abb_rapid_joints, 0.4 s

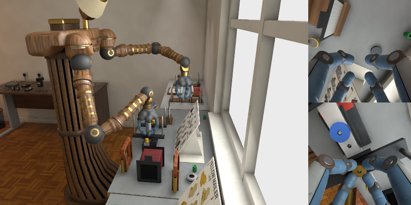R joints 68 40 -98 131 45 -115 127, 473 -186 115, 0 1 -100, 32 -95 0, 23, tips 0 -22 177, 21 -1 177, 1 21 177, -21 0 177. L joints 45 90 -99 100 89 -81 -54, 698 218 238, 0 -1 -100, 33 95 -1, 38, tips 0 29 179, 29 0 179, 0 -29 179, -29 0 179. Torso joints 396. Base. Camera 728 -1551 835, -14 93 -34, 99 14 -2
T_ROB_R: MoveAbsJ [68.1,39.8,-97.6,130.6,44.6,-115.3,126.5], vmax, fine, tool0;
T_ROB_R: g_MoveTo 22.7;
T_ROB_R: Set_thumb [0.0,-21.7,176.8];
T_ROB_R: Set_index [21.1,-0.8,177.3];
T_ROB_R: Set_middle [0.6,20.6,177.1];
T_ROB_R: Set_ring [-21.2,-0.2,177.1];
T_ROB_L: MoveAbsJ [45.1,90.2,-99.1,100.0,88.7,-80.7,-54.0], vmax, fine, tool0;
T_ROB_L: g_MoveTo 37.9;
T_ROB_L: Set_thumb [0.0,28.8,179.0];
T_ROB_L: Set_index [28.7,-0.1,178.5];
T_ROB_L: Set_middle [0.1,-28.7,178.5];
T_ROB_L: Set_ring [-29.2,-0.1,178.8];
Set_torso [395.8];
Set_base [0.0,0.0,0.0];

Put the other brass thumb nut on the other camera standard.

T_ROB_R: MoveAbsJ [67.5,40.0,-97.7,130.7,44.4,-115.6,137.4], vmax, fine, tool0;
T_ROB_R: g_MoveTo 28.5;
T_ROB_R: Set_thumb [0.0,-24.8,176.5];
T_ROB_R: Set_index [24.1,-0.5,176.9];
T_ROB_R: Set_middle [1.2,24.2,176.7];
T_ROB_R: Set_ring [-23.9,0.0,176.8];
T_ROB_L: g_MoveTo 38.4;
T_ROB_L: Set_thumb [0.0,29.1,179.4];
T_ROB_L: Set_index [29.0,-0.1,178.7];
T_ROB_L: Set_middle [0.1,-29.1,178.7];
T_ROB_L: Set_ring [-29.2,0.0,178.7];
Set_base [0.0,-0.1,0.0];
